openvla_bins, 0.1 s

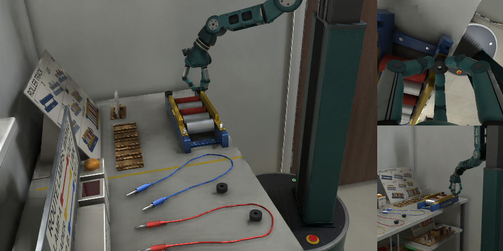R 41 -147 1421, 5 88 47, 100 -7 3, 23, tips 0 -20 151, 16 9 151, -18 10 151. Base. Camera 603, -5 -89 -46

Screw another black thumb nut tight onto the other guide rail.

128 128 128 128 128 128 15 128 122 132 136 133 134 120 132 135 128 128 128
